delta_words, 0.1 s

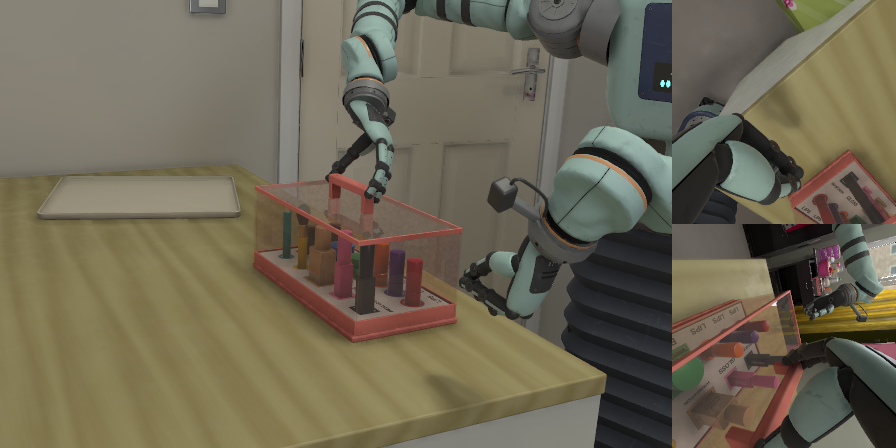R 30 242 1059, -45 86 -26, 50 0 -86, 81, tips 9 -11 102, 22 89 104, 2 98 103. L 150 279 787, -53 25 81, -16 -97 19, 0, tips 10 -33 104, 18 -38 104, 3 -42 105. Base. Camera 1195, 1 27 96, 100 -4 0

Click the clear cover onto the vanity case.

R right 1 up 1 tipaway 0t501500500i500502500m500502500 L right 0t501497499i500498500m500501499 B500500500
